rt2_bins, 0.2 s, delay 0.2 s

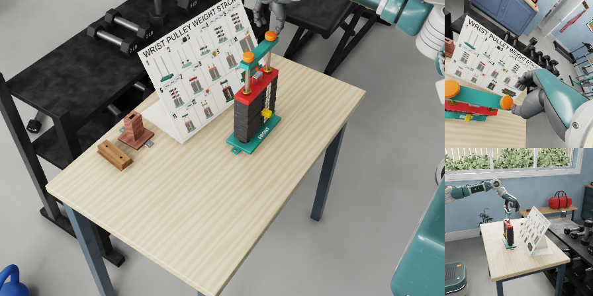R 659 -471 329, 1 0 -100, 97 -26 1, 41, tips 14 21 124, 24 77 125, 6 77 125, -10 40 66, -21 39 60. Base. Camera 125 535 1108, 38 -55 -75, -83 -56 0

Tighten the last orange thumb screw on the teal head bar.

0 128 133 128 128 128 128 121 128 128 128 128 128 128 128 128 128 128 128 128 128 128 128 128 128 128
